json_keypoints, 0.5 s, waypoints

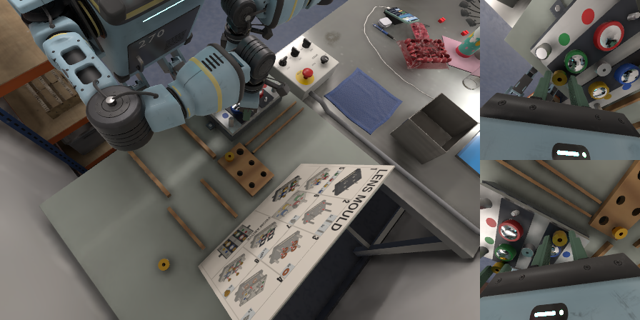R 455 19 83, 0 0 -100, 66 -75 0, 34. L 313 108 83, 0 1 -100, 58 -81 -1, 34. Base. Camera 719 -326 712, -24 32 -92, 70 71 6
{"right": {"points": [454.8, 18.1, 203.0, 437.2, 38.8, 83.1, 473.1, -1.7, 83.0]}, "left": {"points": [312.6, 106.9, 203.4, 328.7, 85.8, 83.3, 297.0, 129.9, 83.6]}, "base": [0.0, 0.0, 0.000]}

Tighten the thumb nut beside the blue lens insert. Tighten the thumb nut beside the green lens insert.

{"right": {"points": [454.1, 18.3, 203.0, 458.3, 36.8, 83.1, 451.3, 0.4, 82.9]}, "left": {"points": [312.2, 107.1, 203.3, 307.6, 89.9, 83.1, 318.4, 125.6, 83.4]}, "base": [0.0, 0.1, 0.000]}
